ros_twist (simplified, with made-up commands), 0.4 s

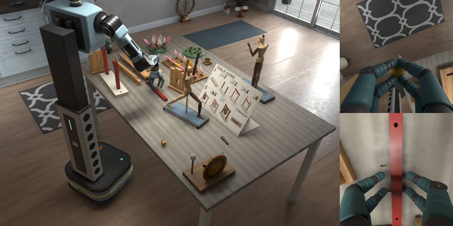R 421 -274 46, -6 -10 -99, -90 43 1, 39, tips 19 -29 130, 19 26 130, -19 27 130, -19 -27 130. L 496 631 410, 10 12 -99, 74 -68 0, 0, tips 19 8 129, 19 -5 130, -19 -4 129, -19 8 130. Base. Camera -1097 -1346 1266, 67 42 -62, 54 -84 1

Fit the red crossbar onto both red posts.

right_twist: {linear: {x: 0.001, y: 0.000, z: -0.051}, angular: {x: 0.00, y: 0.00, z: 0.00}}
right_gripper: {position: 0.044}
right_thumb: {thumb_x: 0.000, thumb_y: -0.008, thumb_z: 0.002}
right_index: {index_x: 0.000, index_y: 0.019, index_z: 0.004}
right_middle: {middle_x: 0.000, middle_y: 0.018, middle_z: 0.003}
right_ring: {ring_x: 0.000, ring_y: -0.018, ring_z: 0.003}
left_twist: {linear: {x: 0.000, y: 0.000, z: 0.000}, angular: {x: 0.00, y: 0.00, z: 0.00}}
left_gripper: {position: 0.000}
left_thumb: {thumb_x: 0.000, thumb_y: 0.000, thumb_z: 0.000}
left_index: {index_x: 0.000, index_y: 0.000, index_z: 0.000}
left_middle: {middle_x: 0.000, middle_y: 0.000, middle_z: 0.000}
left_ring: {ring_x: 0.000, ring_y: 0.000, ring_z: 0.000}
cmd_vel: {linear: {x: 0.000, y: 0.000}, angular: {z: 0.000}}
